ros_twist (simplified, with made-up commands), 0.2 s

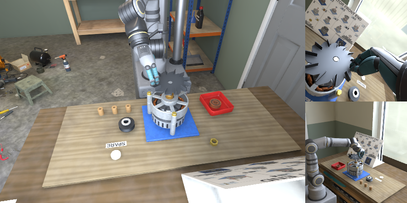R 459 -60 202, 9 20 -98, 100 -1 9, 0, tips 13 36 103, 20 44 105, 5 43 104. Base. Camera 913 -127 527, -74 10 -67, 14 99 -1

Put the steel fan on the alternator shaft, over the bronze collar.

twist: {linear: {x: 0.001, y: -0.002, z: -0.026}, angular: {x: 0.00, y: 0.00, z: 0.00}}
gripper: {position: 0.000}
thumb: {thumb_x: 0.000, thumb_y: 0.000, thumb_z: 0.000}
index: {index_x: 0.000, index_y: 0.000, index_z: 0.000}
middle: {middle_x: 0.000, middle_y: 0.000, middle_z: 0.000}
cmd_vel: {linear: {x: 0.000, y: 0.000}, angular: {z: 0.00}}
